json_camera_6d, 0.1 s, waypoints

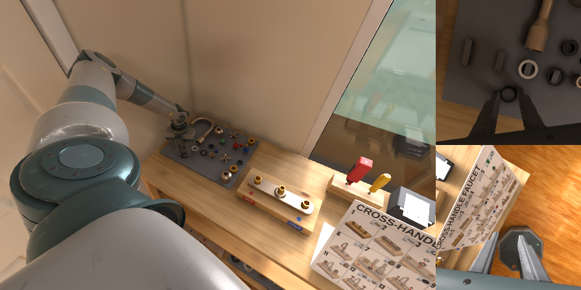R 488 275 301, 0 66 75, -21 73 -65, 40. L -169 46 1024, 0 67 75, 99 10 -9, 35. Base. Head 47 48. Camera 815, 0 -67 -75
{"right": {"position": [0.488, 0.275, 0.301], "rotation": [0.978, 0.154, -0.142, -0.209, 0.733, -0.647], "gripper": 0.040}, "left": {"position": [-0.169, 0.046, 1.024], "rotation": [0.131, -0.740, 0.660, 0.991, 0.097, -0.089], "gripper": 0.035}, "base": [0.000, 0.000, 0.000], "head": [0.825, 0.840]}

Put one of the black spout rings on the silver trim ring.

{"right": {"position": [0.488, 0.274, 0.302], "rotation": [0.977, 0.154, -0.144, -0.211, 0.730, -0.650], "gripper": 0.040}, "left": {"position": [-0.169, 0.037, 1.014], "rotation": [0.136, -0.738, 0.660, 0.991, 0.100, -0.093], "gripper": 0.026}, "base": [0.000, 0.000, 0.001], "head": [0.822, 0.840]}
